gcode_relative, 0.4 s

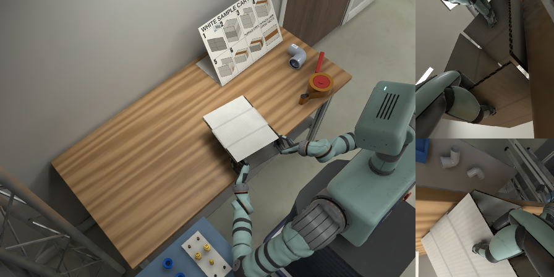R 408 -60 78, 99 -14 -1, 10 78 -62, 0, tips 14 32 104, 18 43 105, 7 41 104. L 465 134 79, 99 -14 -1, 11 77 -62, 0, tips 13 -33 104, 18 -41 105, 5 -47 104. Base. Camera 6 628 1419, 38 -31 -87, -68 -74 -4

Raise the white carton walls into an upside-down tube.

T1 G91 G1 X-0.2 Y8.5 Z0.5 A-8.2 B1.2 C0.2 S0.3
T1 M100 (middle) 0.1 -1.2 -0.9
T2 G91 G1 X-0.2 Y8.4 Z0.2 A-8.3 B0.8 C0.0 S0.0
T2 M100 (thumb) 1.4 -0.7 -0.8
T2 M100 (index) 0.0 0.8 -1.3
